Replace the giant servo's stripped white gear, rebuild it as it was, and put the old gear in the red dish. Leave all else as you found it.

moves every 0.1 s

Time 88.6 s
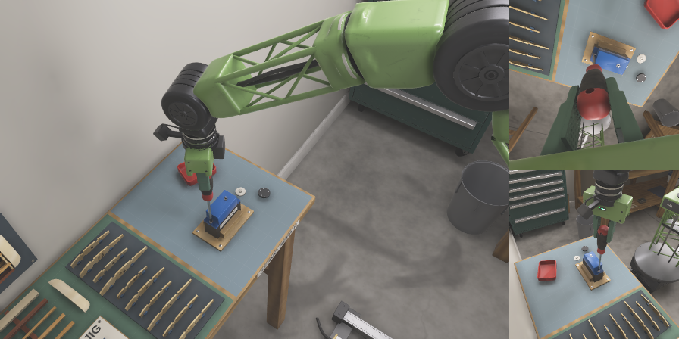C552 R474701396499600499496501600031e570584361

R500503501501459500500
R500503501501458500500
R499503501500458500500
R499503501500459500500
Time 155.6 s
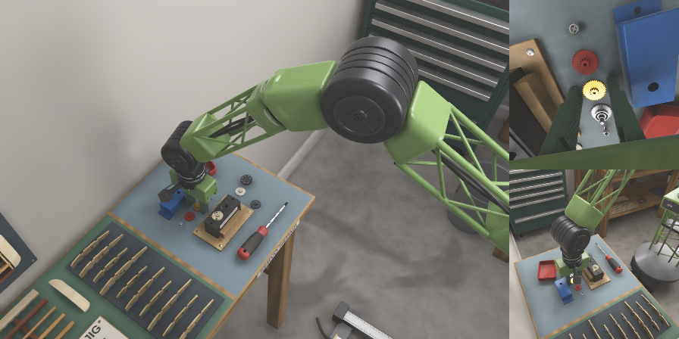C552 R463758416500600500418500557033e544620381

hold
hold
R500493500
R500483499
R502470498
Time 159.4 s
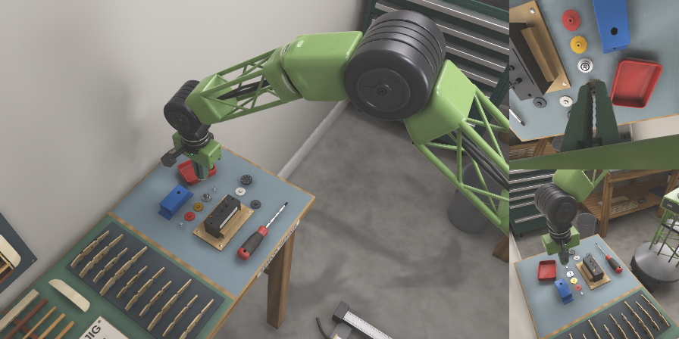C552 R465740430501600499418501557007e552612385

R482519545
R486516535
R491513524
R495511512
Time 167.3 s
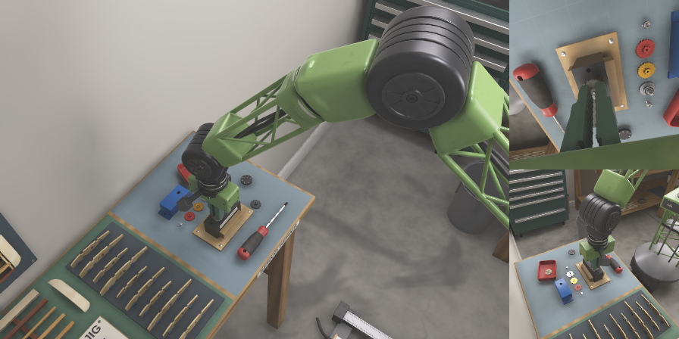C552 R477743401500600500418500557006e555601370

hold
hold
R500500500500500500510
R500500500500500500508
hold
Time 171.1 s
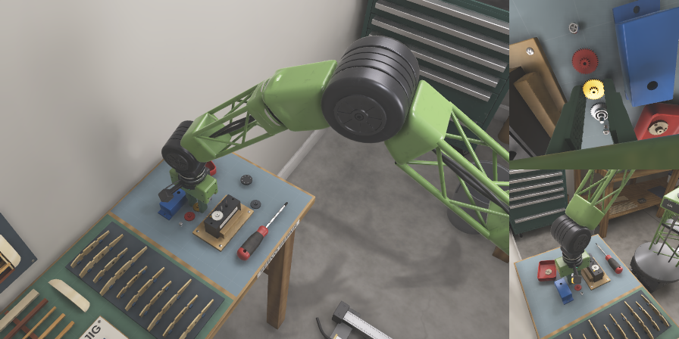C552 R463757417500600500418500557024e544620381

R500484500
R502471498
R505462496
R510459492
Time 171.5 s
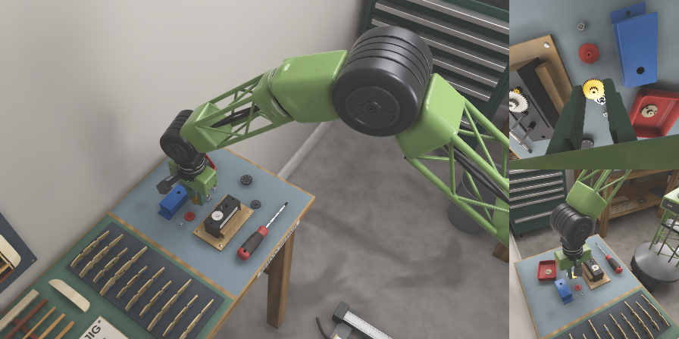C552 R464746416499600501418499557024e548613378

R516463489
R521472485
R524481483
R525492482
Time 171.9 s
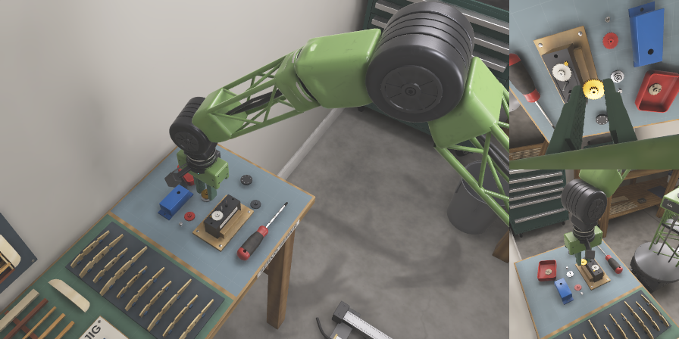C552 R472733410499600501418499557024e557600373

R524498483
R516503488
R508505494
R502508499
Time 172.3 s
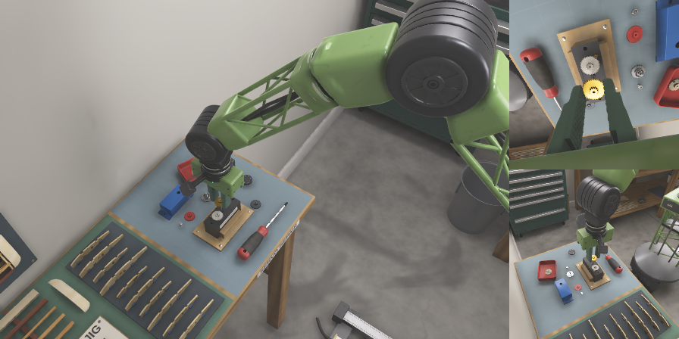C552 R479734404500600501418499557024e561595370

R501508500
R500505500
hold
hold
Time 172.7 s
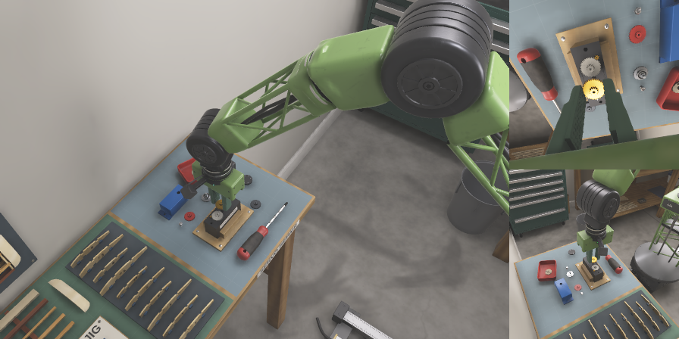C552 R479736404500600500418500557024e560596371

R500503500
R500506500
R500507500
R500506500
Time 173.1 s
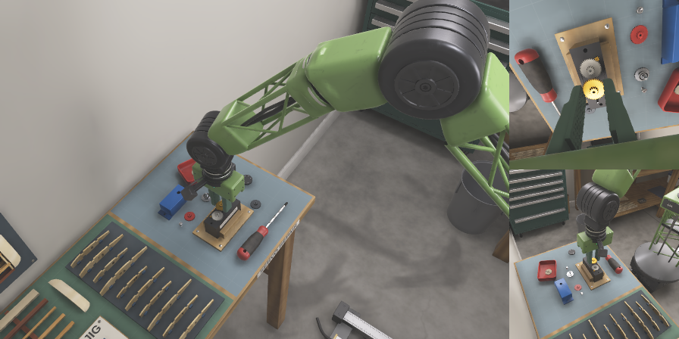C552 R480738404500600500418500557024e559597371

R500504500
hold
hold
hold
R500503500
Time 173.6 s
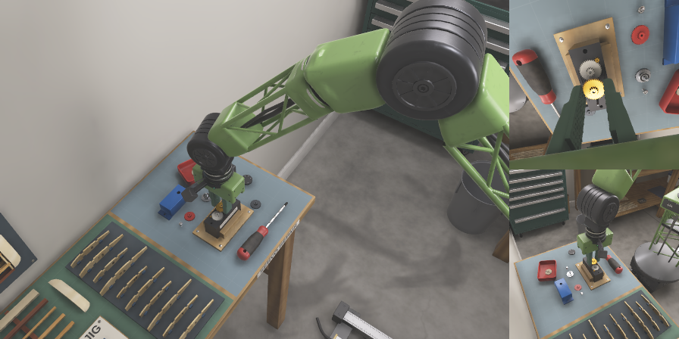C552 R480739404500600500418499557024e559598371

R500506500
R500508500
R500507500500500500510
R500503500500500500509
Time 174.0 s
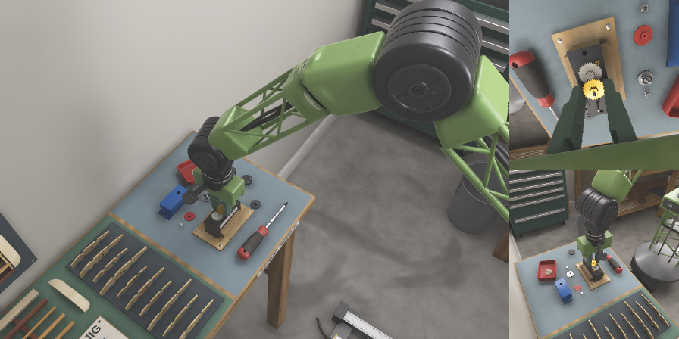C552 R480742404500600500418500557024e557599372

hold
hold
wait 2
R500499500
R500493500
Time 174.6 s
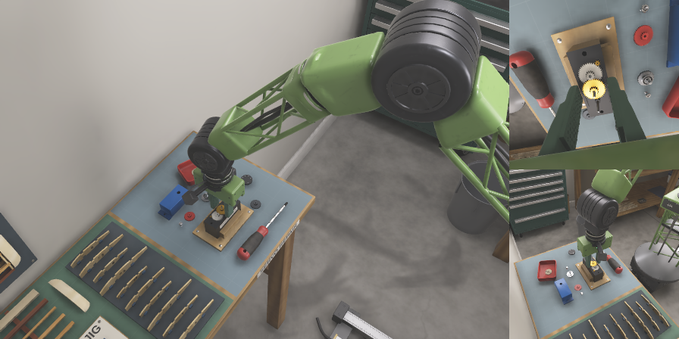C552 R480742404500600500418500557033e557599372

R500486500
R504481502
R509482506
R518487513
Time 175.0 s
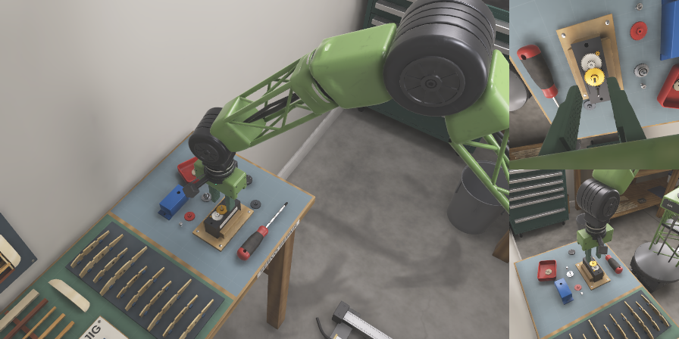C552 R481736405500600500418499557033e561595371

R526494518
R529501520
R528506519
R524517516
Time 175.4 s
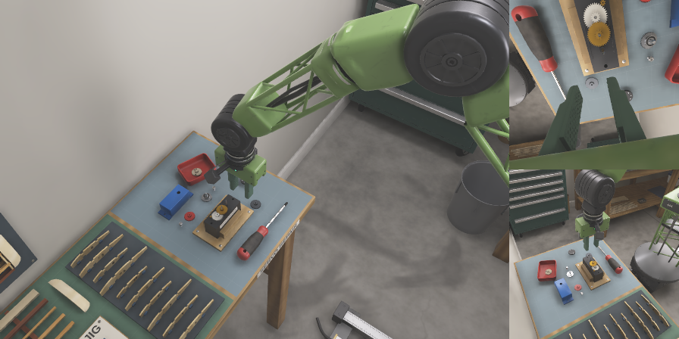C552 R493735413500600500418499557033e568591376

R519527513
R514531510
R510528507
R505523503
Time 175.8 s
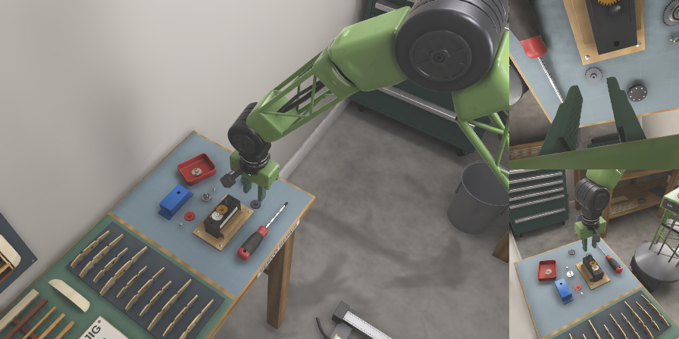C552 R500747418500600500418500557033e566596382

R501516501
R501507500
hold
R500501500
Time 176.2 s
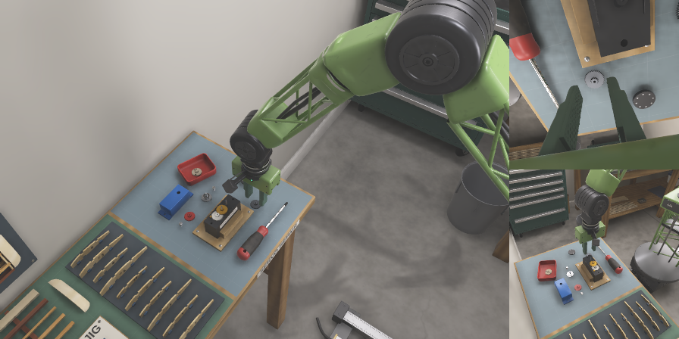C552 R500751418500600500418500557033e564598383

hold
R500501500
R500506500
R499512500
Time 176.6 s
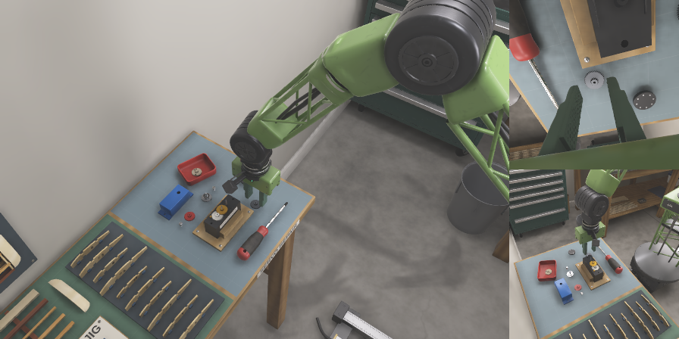C552 R500752418500600500418499557033e564598384

R499515500
R500513500
R500507500
hold
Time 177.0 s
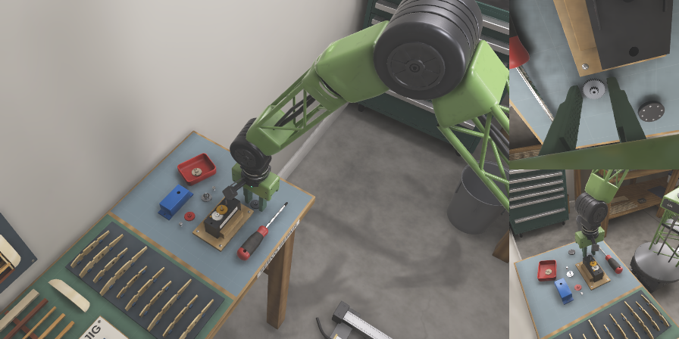C552 R500757418500600500418500557033e561602385

R500500500
R500500500500501500467
hold
hold
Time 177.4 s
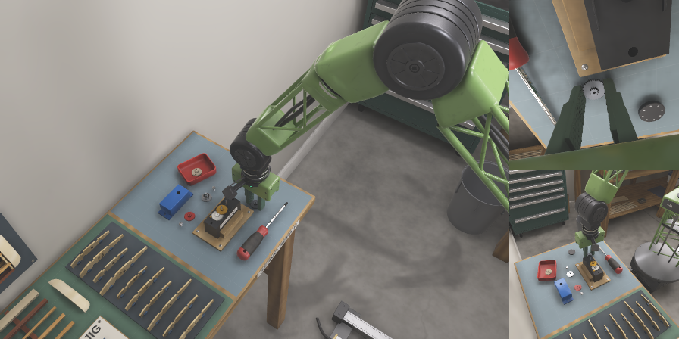C552 R500757418500600500419500558025e561602385

hold
hold
hold
hold
hold
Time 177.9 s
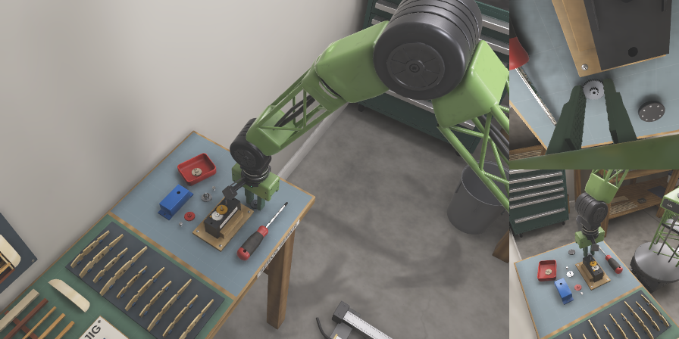C552 R500757418500600500419500558024e561602385

R500493500
R500484500
R498470499
R494460497
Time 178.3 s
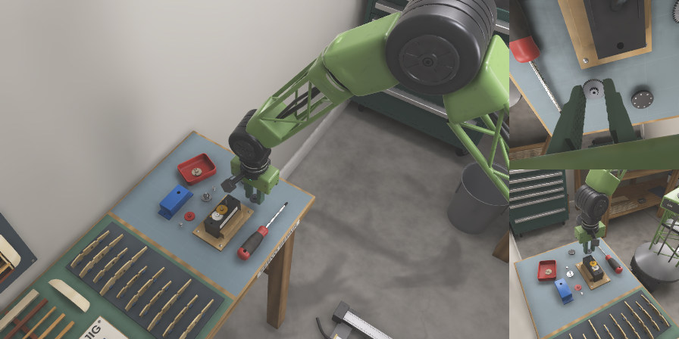C552 R499750418500600500419499558024e564598383

R489458493
R483462490
R478473487
R474483485
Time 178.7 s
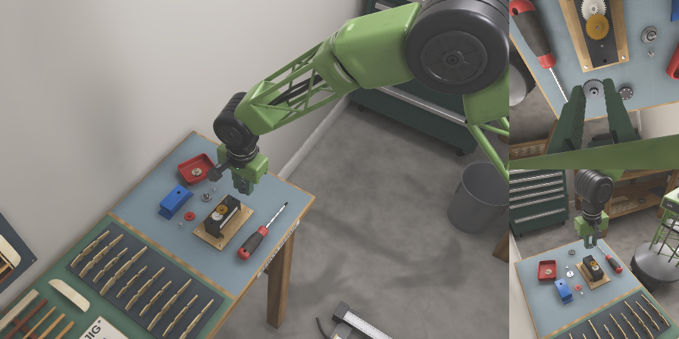C552 R493734414500600500419500558024e568591376

R472492485
R474497485499500500500
R483502490
R492505496
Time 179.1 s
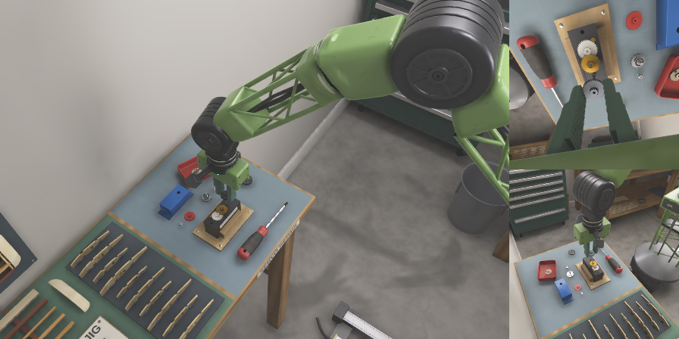C552 R482733408500600500419500558024e563594373

R498507498
R499508499
R500506500
hold
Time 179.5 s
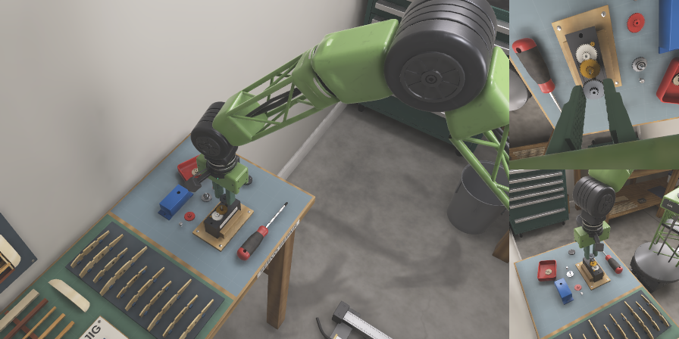C552 R482736408500600500419500558024e561596373

hold
hold
R500503500
R500505500
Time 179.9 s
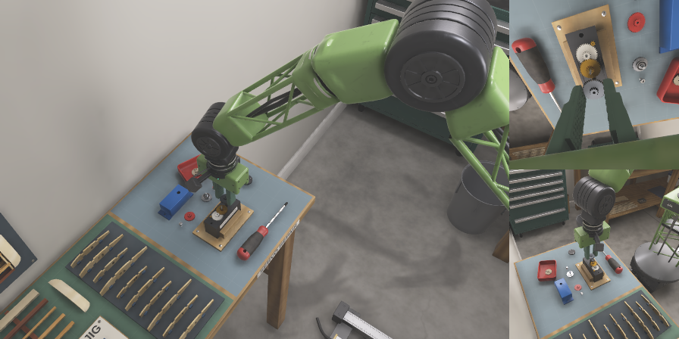C552 R482736408500600500419500558024e561596373

R500507500
R500506500
R500504500
hold
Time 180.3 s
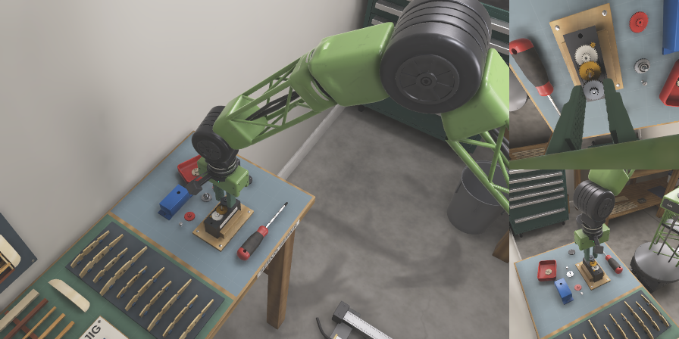C552 R482738408500600500419500558024e560597374

R500500500
hold
R500501500
R500503500
R500505500
R500506500
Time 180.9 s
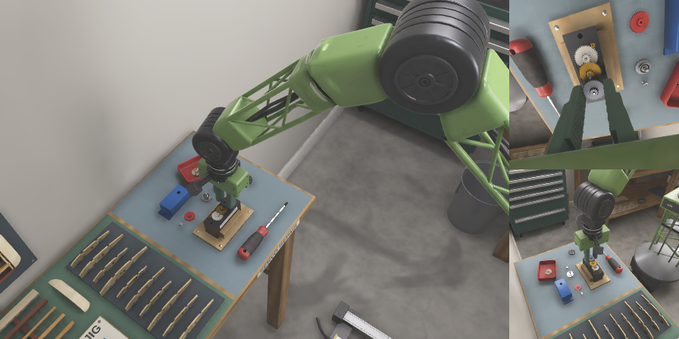C552 R482740408500600500419500558024e560598374

R500506500500500500510
R500504500500500500509
R500501500
hold
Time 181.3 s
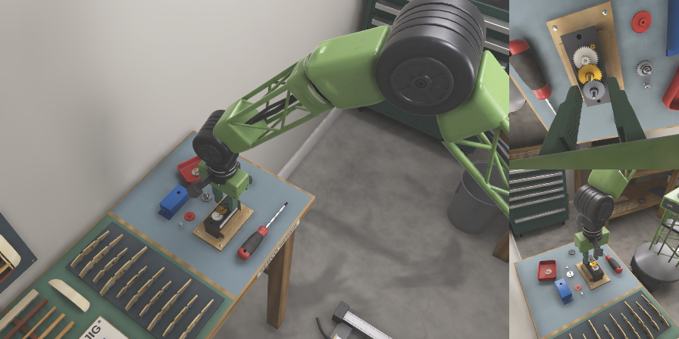C552 R482741408500600500419500558033e559599374

R500498500
R500493500
R499487500
R495484500
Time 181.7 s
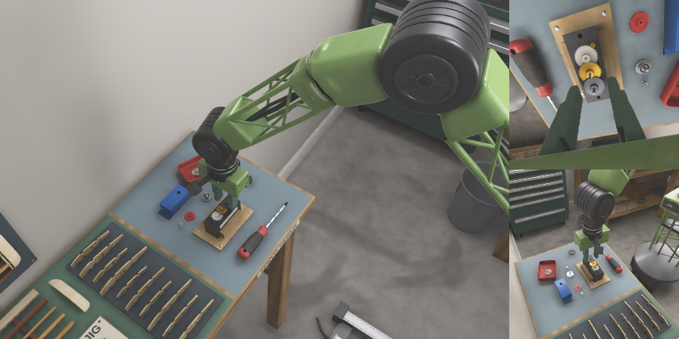C552 R482738408500600500419500558033e560597374

R489484500
R479489501
R469496502
R466504502
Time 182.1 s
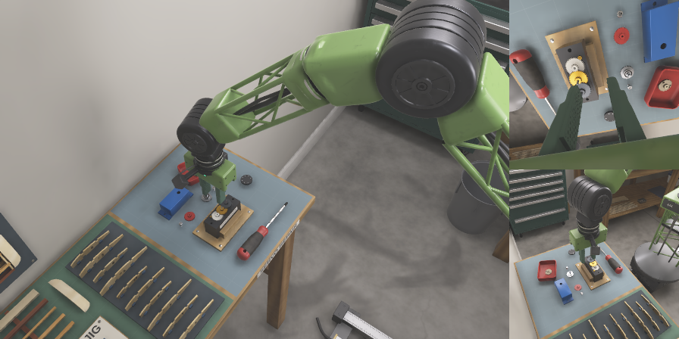C552 R473733408500600500418500558033e558600373

R468510502500499500500
R472519502
R476529501501500500500
R483531501
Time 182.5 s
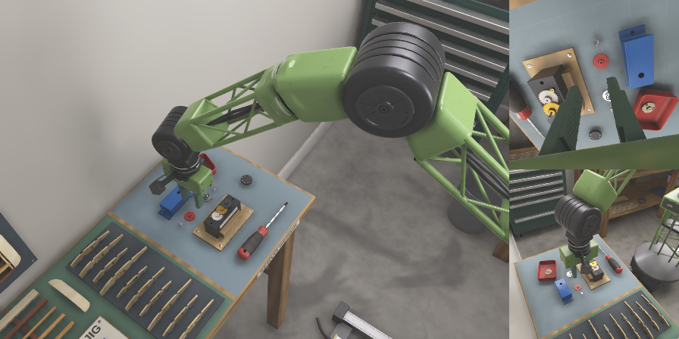C552 R461741409501600500418501557033e548611374

R489527500
R495520501
R498514500
R500507500
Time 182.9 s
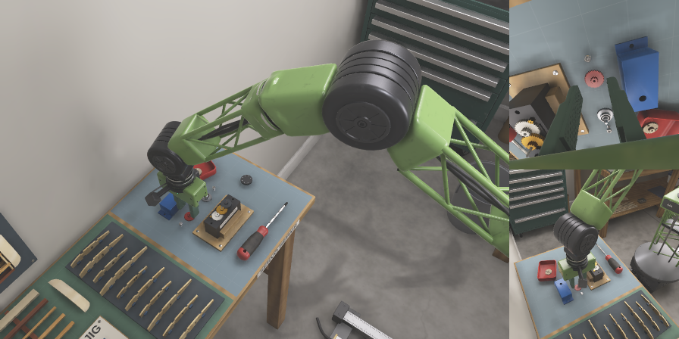C552 R458751409501600500418500557033e543618375

hold
hold
hold
R500506501
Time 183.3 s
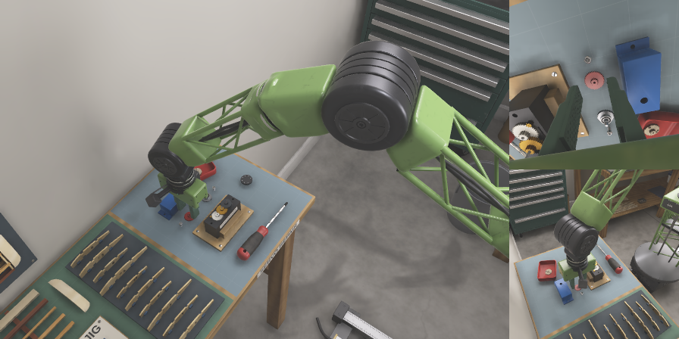C552 R458751409500600500418500557033e543618375

R500512501
R500515500
R500513500
R500508500
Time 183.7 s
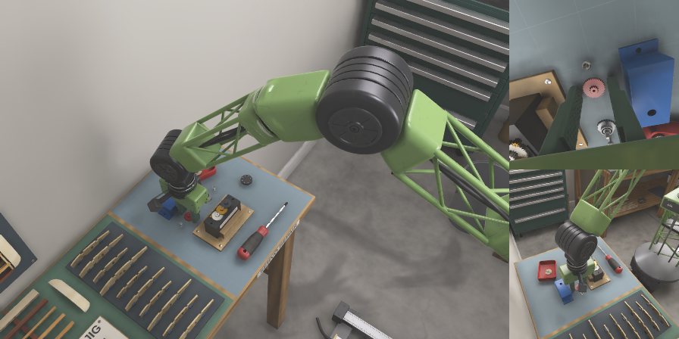C552 R458757409500600500418500557033e541621376

hold
hold
R500500500500500500467
hold
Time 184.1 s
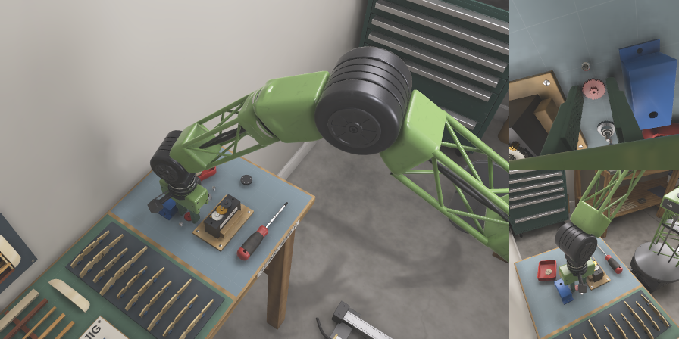C552 R458757409500600500418500558031e541621376

hold
hold
hold
hold
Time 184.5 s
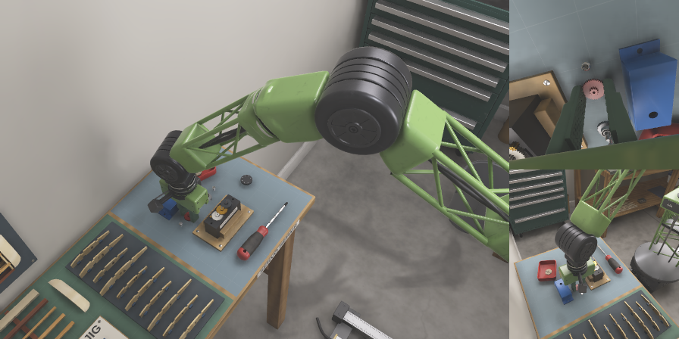C552 R458757409500600500418500558024e541621376

hold
hold
R500492500
R500483500
R503471499
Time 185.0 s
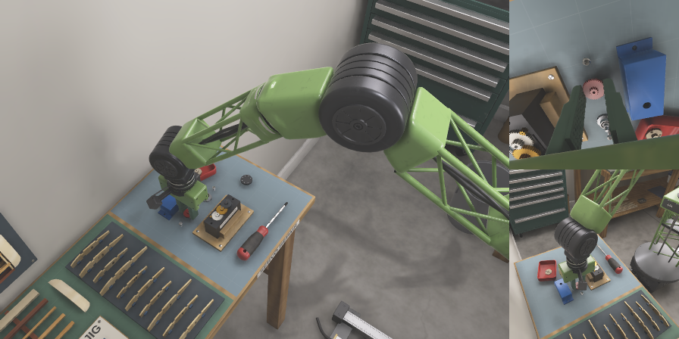C552 R458752409500600500418500558024e542619375

R506464498
R514460497
R521463496
R527472494
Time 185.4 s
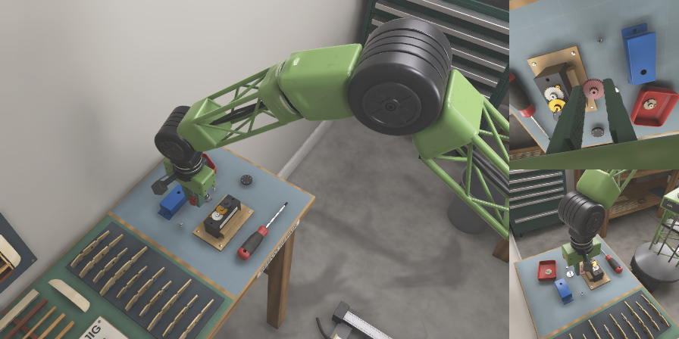C552 R465736408500600501418500558024e551607373

R531482493
R533492493
R531498493
R520503495
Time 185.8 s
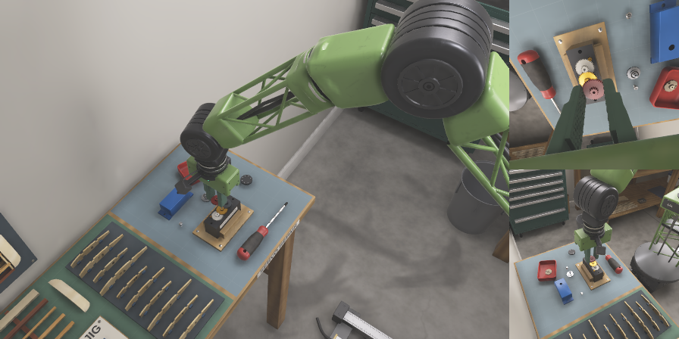C552 R477733405500600501418500558024e560596371

R509505497
R503507499
R501507500
R500506501
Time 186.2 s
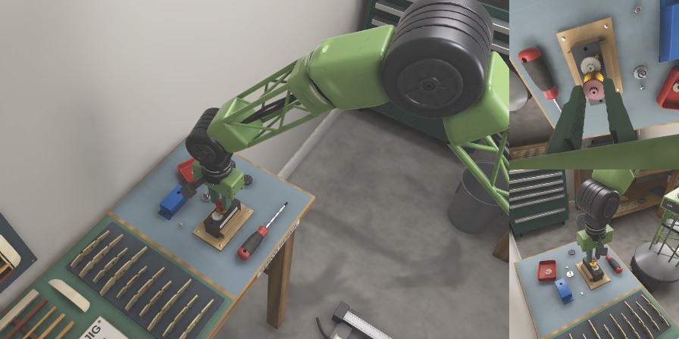C552 R479736404500600500418500558024e560596371

hold
hold
hold
R500503499
R500507499
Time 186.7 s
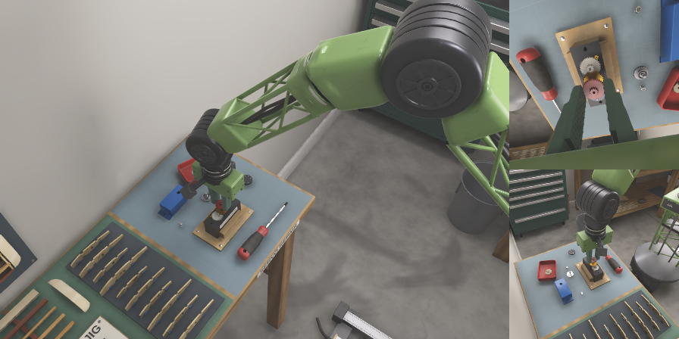C552 R479737405500600500418500558024e559597371

R500509500
R500509500
hold
R500502500
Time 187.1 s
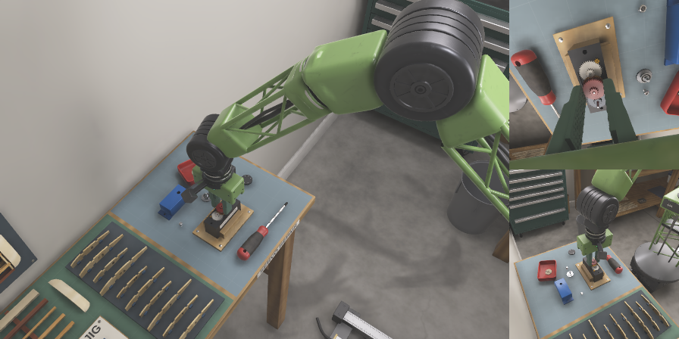C552 R480740404500600500418500558024e558599371

hold
hold
R500500500500500500510
R500499500500500500509
hold
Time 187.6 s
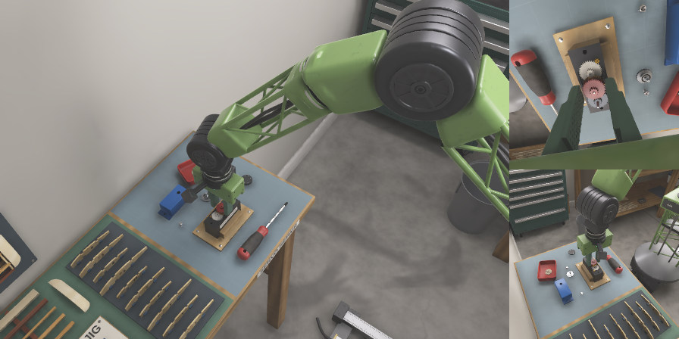C552 R480740404500600500418500558034e558598371

hold
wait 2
R500496500
R499488500
R497484504
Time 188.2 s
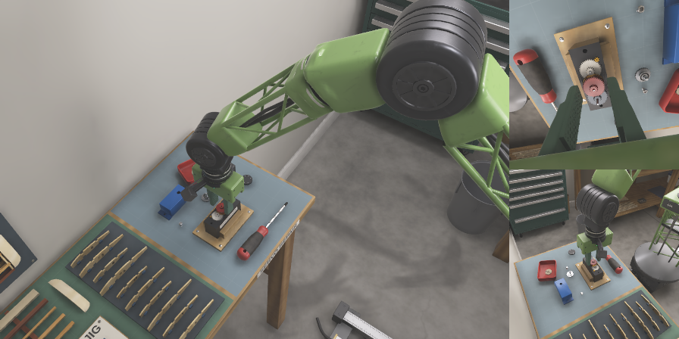C552 R479739404500600500418500558033e559597371

R494486510
R489492519
R483497528
R480507532
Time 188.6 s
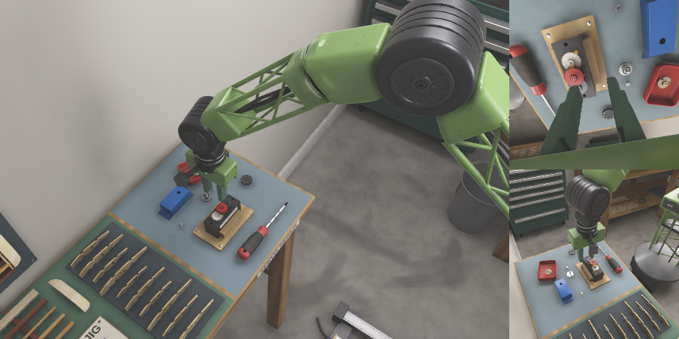C552 R475733412500600500418500557033e558600375

R483520528
R487528521
R490532517
R493530511500500501500
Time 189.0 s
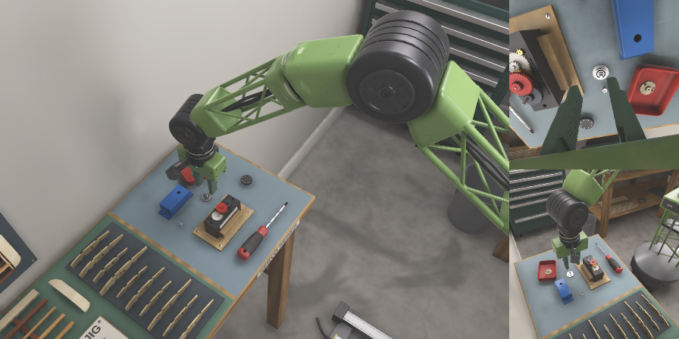C552 R468744422501600500418500558033e551611382

R497524504
R499513500
R500505499
hold
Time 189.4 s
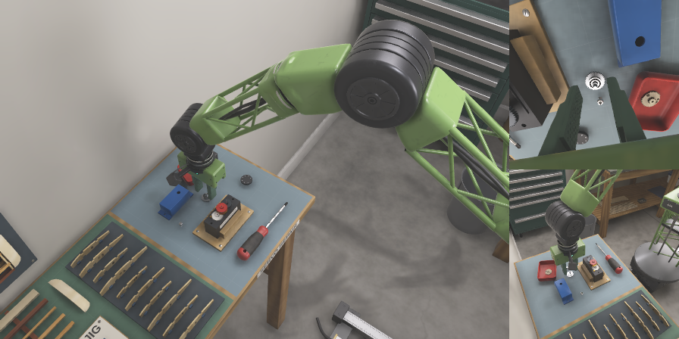C552 R468751423500600500418500557033e549615384

R500500500
hold
R500504500
R500510501
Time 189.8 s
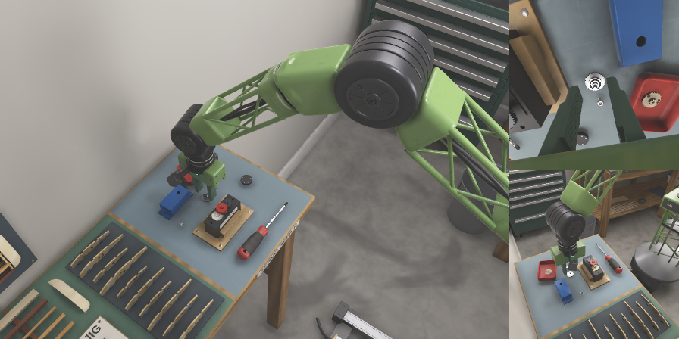C552 R468752423500600500418500557033e549616384

R499514501
R499514501
R500509500
R500505500
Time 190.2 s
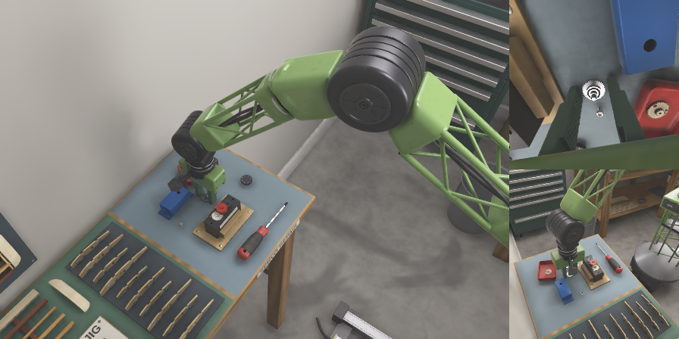C552 R467757424500600500418500557033e547619385

R500501500
hold
R500500500500500500467
R500500500
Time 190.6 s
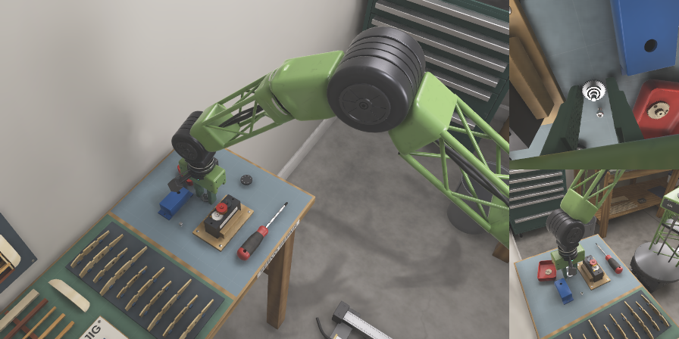C552 R467757424500600500418500557026e547619385

hold
hold
hold
hold
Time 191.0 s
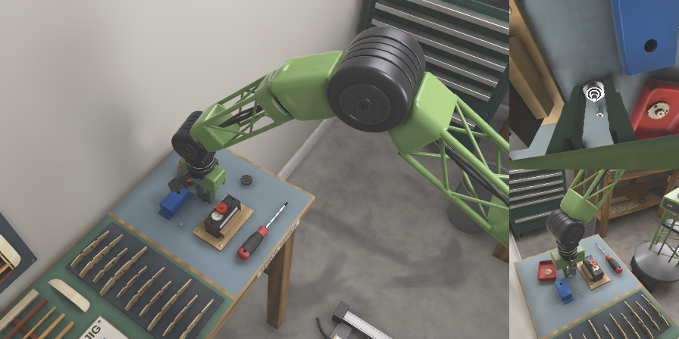C552 R467757424500600500418500557024e547619385

hold
hold
R500493500
R500484500
R502472498
